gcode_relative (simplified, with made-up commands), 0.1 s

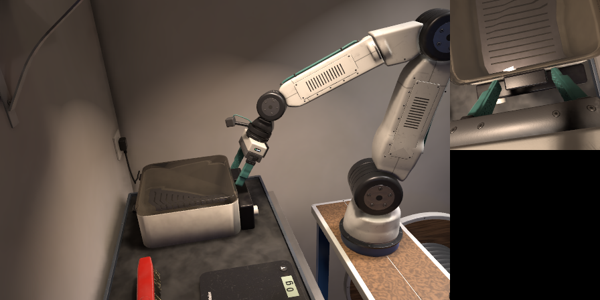R 619 -99 1084, 50 0 -87, 0 -100 0, 87. Camera 721 843 1591, -7 -91 -41, -99 12 -9

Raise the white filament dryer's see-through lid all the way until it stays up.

G91 G1 X0.0 Y0.0 Z0.0 A0.0 B0.0 C0.0 S46.8
